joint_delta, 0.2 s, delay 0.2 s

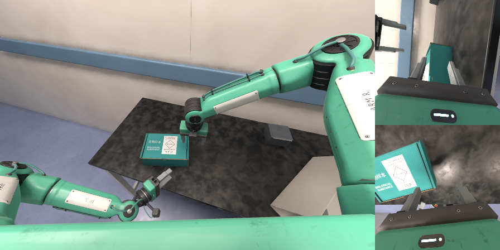R joints 103 18 -121 109 89 -62 99, 503 -37 188, 7 -1 -100, -17 -99 0, 80. L joints 52 47 -124 120 -71 -55 29, 390 81 78, 71 -69 -18, -14 12 -98, 51. Torso joints 740. Base. Head -1 49. Camera 133 0 729, 66 -2 -75, -3 -100 0

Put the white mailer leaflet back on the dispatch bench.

R577658460601472486485500 L469408510531585460373500 B500500500
